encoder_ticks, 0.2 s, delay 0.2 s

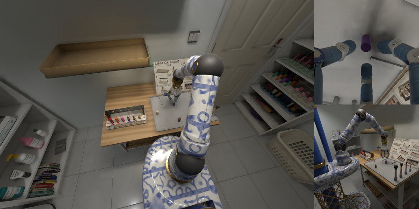R joints 24 38 15 101 -13 43 7, 524 -106 96, 0 1 -100, 98 -18 0, 36, tips 0 -26 147, 22 13 146, -23 13 146. Torso joints 506. Base. Head -11 54. Camera 12 136 771, 58 -12 -80, -20 -98 0
2325,2480,2219,3194,1899,2540,2132,36,0,-26,147,22,13,146,-23,13,146,506,0,0,2048,1919,2657

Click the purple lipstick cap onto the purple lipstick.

2329,2523,2204,3184,1887,2503,2124,35,0,-26,146,22,13,146,-22,13,146,506,0,0,2048,1920,2657
